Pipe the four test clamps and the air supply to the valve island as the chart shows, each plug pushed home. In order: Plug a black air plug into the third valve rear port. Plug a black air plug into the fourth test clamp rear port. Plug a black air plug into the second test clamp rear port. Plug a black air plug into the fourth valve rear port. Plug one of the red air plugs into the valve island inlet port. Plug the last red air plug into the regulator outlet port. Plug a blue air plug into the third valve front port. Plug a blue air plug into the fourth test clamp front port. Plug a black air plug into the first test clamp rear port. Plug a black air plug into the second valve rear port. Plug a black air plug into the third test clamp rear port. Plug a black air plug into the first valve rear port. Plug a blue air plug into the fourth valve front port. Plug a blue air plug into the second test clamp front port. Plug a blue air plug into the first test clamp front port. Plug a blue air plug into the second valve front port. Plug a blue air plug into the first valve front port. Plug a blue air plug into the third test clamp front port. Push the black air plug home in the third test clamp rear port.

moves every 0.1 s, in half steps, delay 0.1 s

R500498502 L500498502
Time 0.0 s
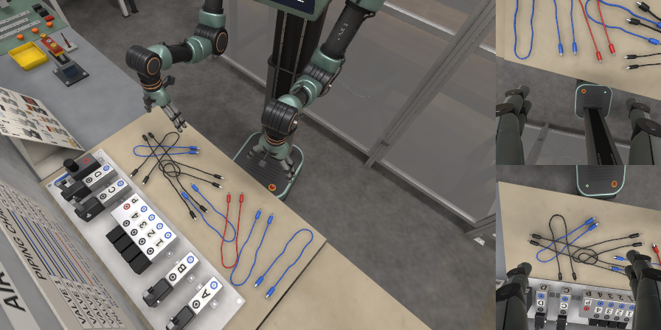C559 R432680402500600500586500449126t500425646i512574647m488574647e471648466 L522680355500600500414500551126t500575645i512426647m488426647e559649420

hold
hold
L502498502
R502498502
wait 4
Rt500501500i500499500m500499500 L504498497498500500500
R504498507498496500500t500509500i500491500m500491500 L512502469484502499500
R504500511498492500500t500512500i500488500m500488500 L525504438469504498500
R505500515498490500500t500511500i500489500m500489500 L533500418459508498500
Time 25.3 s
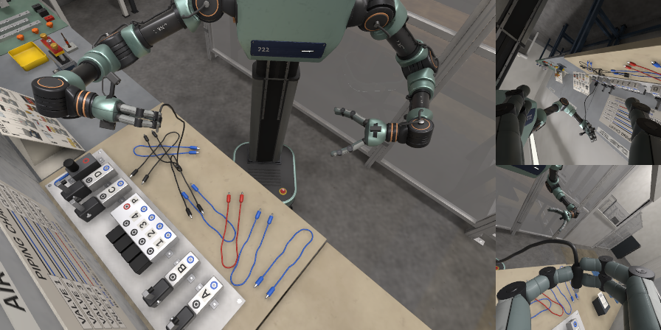C559 R451628353596526496516429431007t500486629i512510630m488510631e403636431 L579677386410535526487536408126t500575645i512426647m488426647e656656447

R497570482507516505500t500515490i500488493
R493554467509528506500t500515491i500489494
R489546453512538508500t500516490i500487493m500486492
R485550444514544508500t500515490i500488493
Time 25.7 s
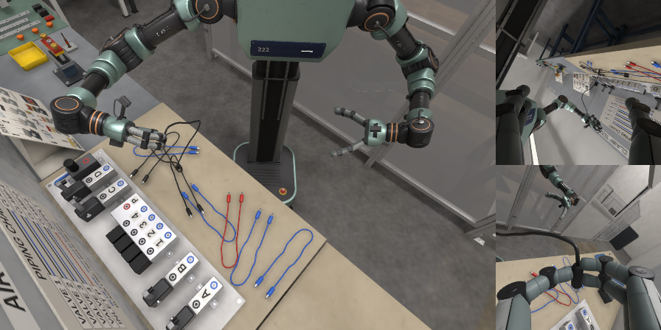C559 R450644349595528486510432427007t500486629i512510630m488510631e404640435 L579677386410535526487536408126t500575645i512426647m488426647e656656447

R477554437512552508500t500516489i500487492m500485491
R473556434507556507500t500518487i500485491m500484490
R465558434505560505500t500519487m500483490
R461558434502562500500
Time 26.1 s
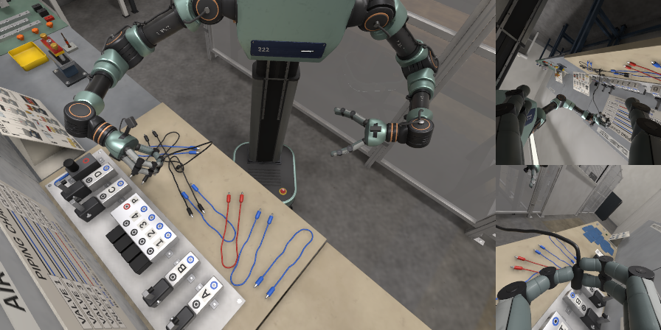C559 R445656335583535457486439422006t500487629i512509630m488510631e404641439 L579677386410535526487536408126t500575645i512426647m488426647e656656447

R456558441499562496500
R453558448494562491500
R453556456491562485500
R455554466490558482500
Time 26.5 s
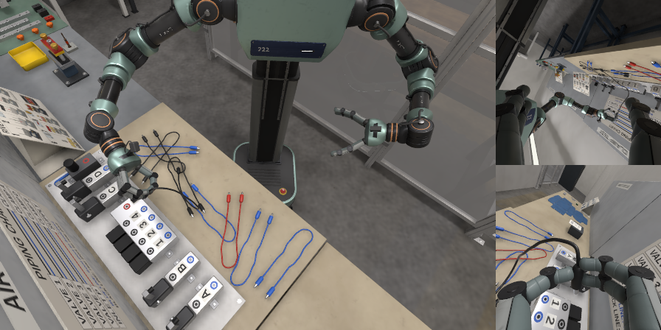C559 R436668321558533425452440436006t500487629i512509630m488510631e406646444 L579677386410535526487536408126t500575645i512426647m488426647e656656447

R456554474489558476500
R459554477488558472500
R464552485488554472500
R465552488488552470500
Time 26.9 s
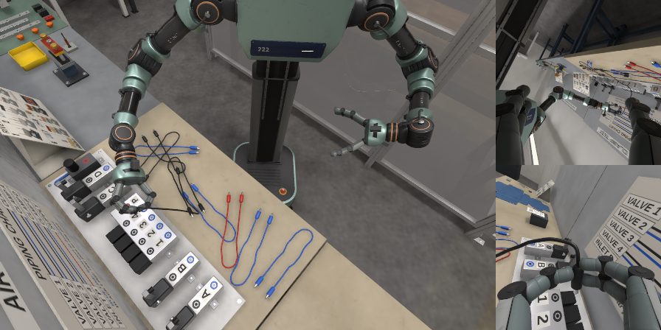C559 R425680313527520406422447467006t500487629i512509630m488510631e415658448 L579677386410535526487536408126t500575645i512426647m488426647e656656447

R466554492486554468500t500517489i500486492m500484491
R468556494486554470500t500518488m500484490
R471562498488554470500t500516489i500487492m500485491
R473562497491550473500t500516490i500487493
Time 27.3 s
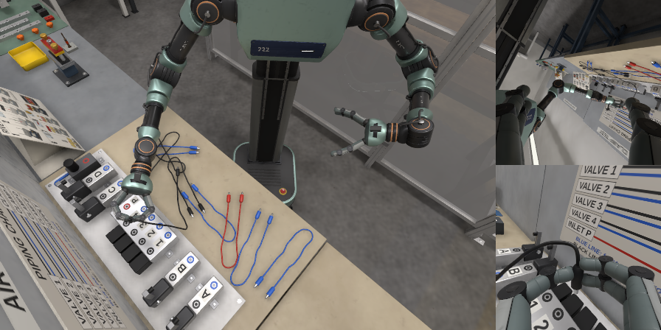C559 R417691311492509401406466505006t500487629i512509630m488510631e430672447 L579677386410535526487536408126t500575645i512426647m488426647e656656447

R475562499493548477500
R477562498496546478500
R480558500497540482500
R484550501500534488500t500518488i500485491m500484490
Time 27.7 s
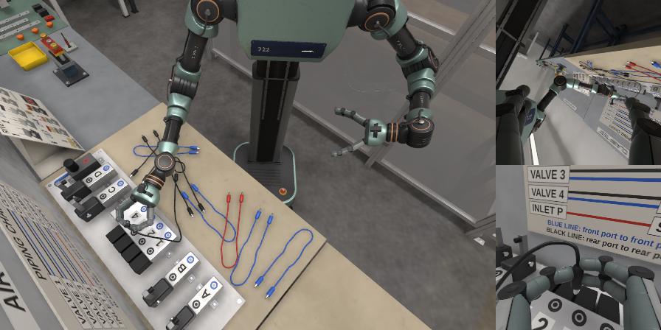C559 R411704310459508409409484539006t500487629i512509630m488510631e446680440 L579677386410535526487536408126t500575645i512426647m488426647e656656447

R490532502501522494500t500517488
Rt500518488
Rt500515490i500488493m500486492
Rt500514492i500489494m500487493
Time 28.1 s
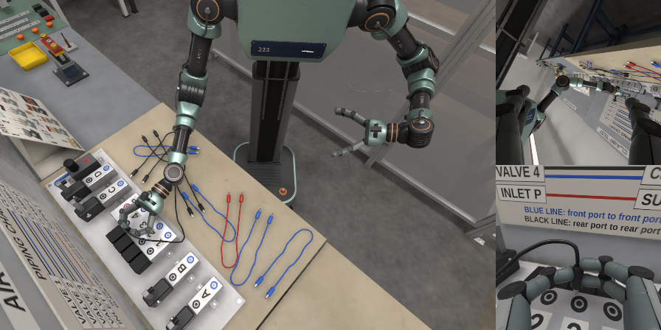C559 R409712310446510417416488553006t500487629i512509630m488510631e452681434 L580677386410534526487536408126t500575645i512426647m488426647e656656447

R499500504
R497502507496500503500
R498506509493500507500
R498508509492500510500
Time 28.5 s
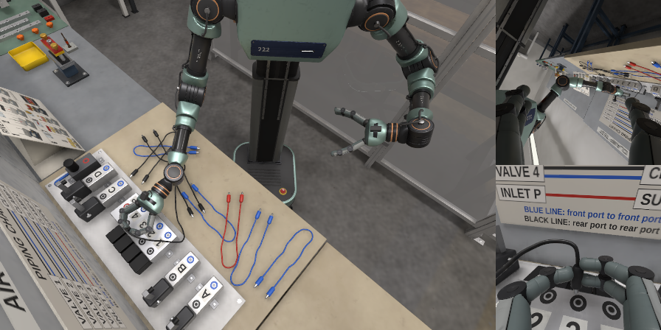C559 R409712311445509417416488553006t500486629i512509630m488510631e452681434 L579677386410534526487536408126t500575645i512426647m488426647e656656447

R499508506491498508500
R499508506493498505500
R499508504
R500508502
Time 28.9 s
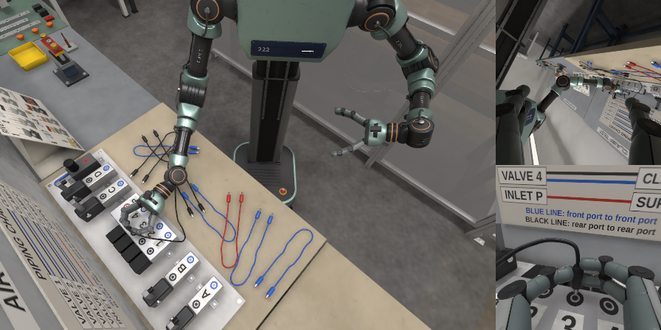C559 R408714312446501416417486554006t500486629i512509630m488510631e453681433 L579677386410535526487536408126t500575645i512426647m488426647e656656447

R500508500
R500508500
R498510502
R498510502
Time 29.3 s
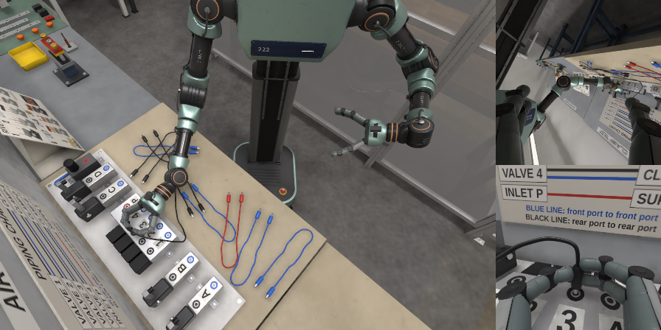C559 R409716312446501416417486554006t500486629i512510630m488510631e454681432 L579677386410534526487536408126t500575645i512426647m488426647e656656447

R498512502t500516490i500487493m500486492
R498514502t500517488i500486491m500484490
R498518502t500519487i500484490m500483489
R501516504
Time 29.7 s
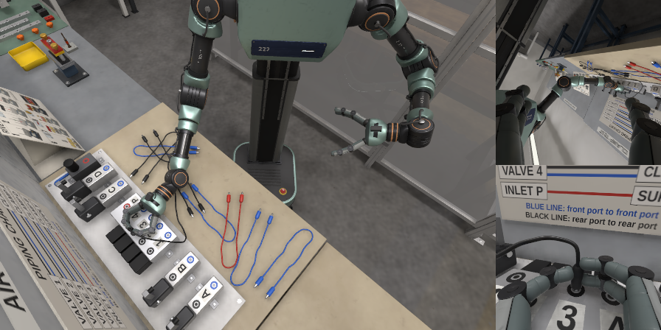C559 R409717312446500416417486554006t500487629i512510631m488510631e454681430 L580677387410534526487536408126t500575645i512426647m488426647e656656447

R501520506
R502524508
R502526510
R502530510
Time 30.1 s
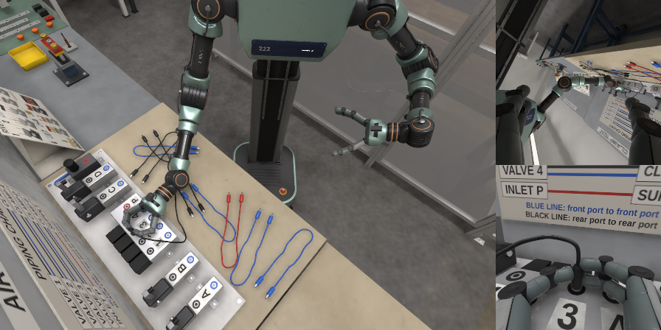C559 R409718312446500416417486554006t500487629i512510631m488510631e455680429 L580677387410534526487536408126t500575645i512426647m488426647e656656447

R504534511
R505536513
R505540515
R508542519
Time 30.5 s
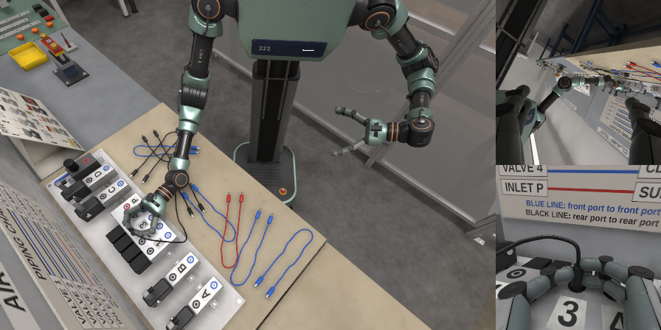C559 R409719312446501416416487553006t500487629i512510631m488510631e455680429 L580677387410534526487536408126t500575645i512426647m488426647e656656447

R495504497500500500500
hold
hold
hold
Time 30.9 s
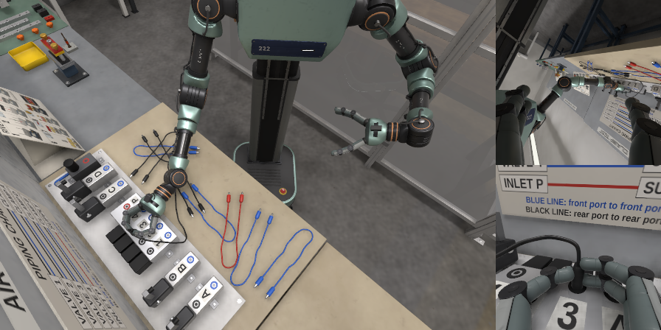C559 R409719311447505415416487552006t500487629i512510631m488510631e454681430 L580677387410534526487536408126t500575645i512426647m488426647e656656447

hold
hold
R498500500500500500500
hold
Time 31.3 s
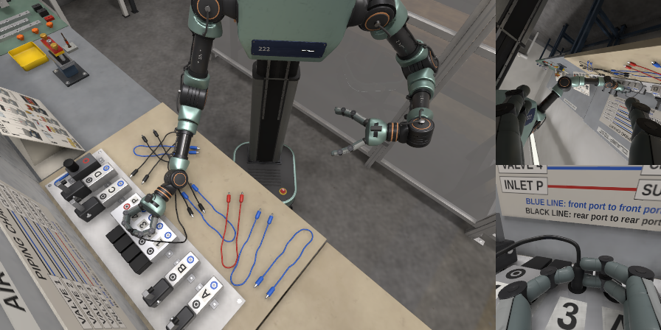C559 R409719311447503415416486552005t500487629i512510631m488510631e454680430 L580677387410534526487536408126t500575645i512426647m488426647e656656447

hold
hold
R498500502500500500500
hold
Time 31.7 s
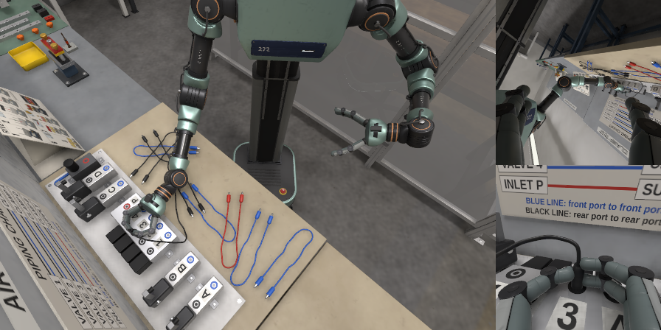C559 R409719311447504415416486552005t500487629i512510631m488510631e454681430 L580677387410534526487536408126t500575645i512426647m488426647e656656447

hold
hold
R498498502500500500500
hold
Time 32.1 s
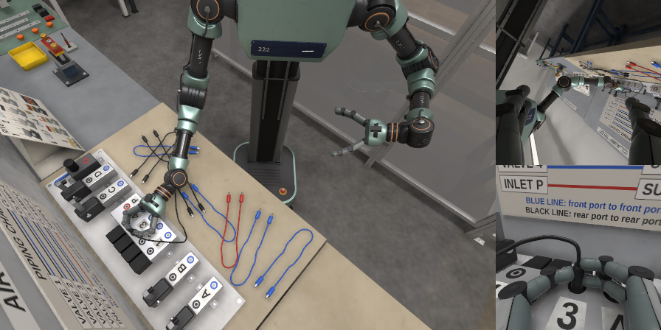C559 R409719312447504415416486552005t500487629i512510631m488510631e454681430 L580677386410534526487536408126t500575645i512426647m488426647e656656447

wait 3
Rt500517489i500486491m500484491
Rt500508494i500494495m500493495
Rt500497500i500505499m500505499
Rt500492502i500510500m500510500
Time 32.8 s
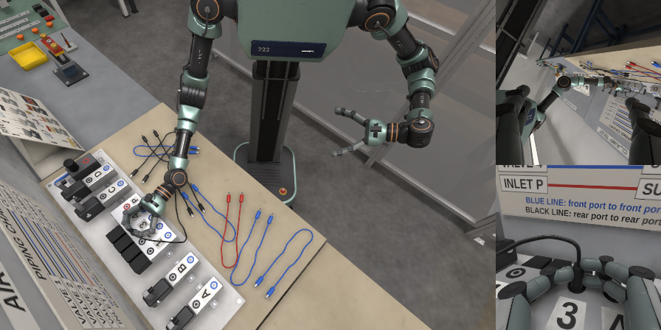C559 R408719312447504415416486552007t500487629i512510630m488511631e454681431 L579677386410534526487536408126t500575645i512426647m488426647e656656447

Rt500491502i500510501m500510500
Rt500493501
Rt500498499i500503500m500503500
Rt500500499
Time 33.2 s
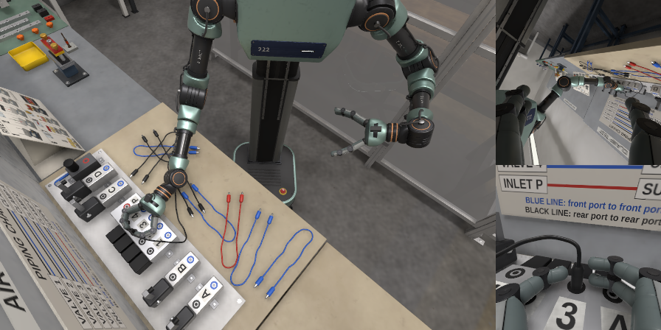C559 R408719312447504415416486552025t500478630i512520631m488520631e454681431 L579677386410534526487536408126t500575645i512426647m488426647e656656447

Rm500499500
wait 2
R512500518496502501500
R523498536
R535490556i500499500
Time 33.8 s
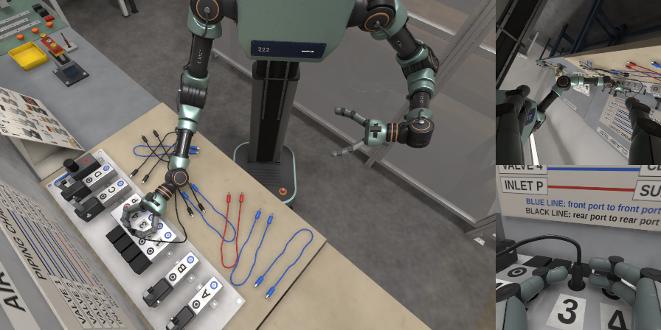C559 R410719314446503416416487553025t500478629i512521630m488520631e454681432 L579677386410535526487536408126t500575645i512426647m488426647e656656447

R542474569
R548464578
R548460576498498500500
R552464565498496498500
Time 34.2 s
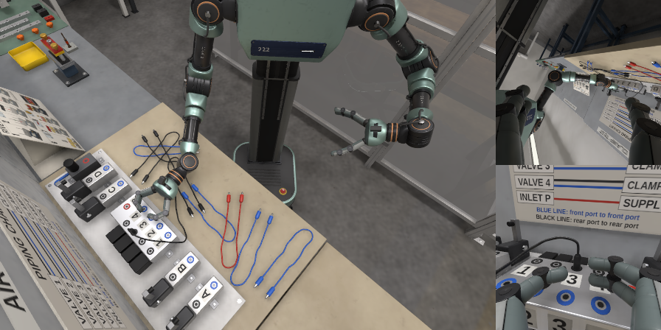C559 R419714328446503416416487553024t500478629i512520630m488520631e457683449 L579677387410534526487536408126t500575645i512426647m488426647e656656447

R552472549497490494500
R556484524496480489500
R558496505495470485500
R560504503499460484500
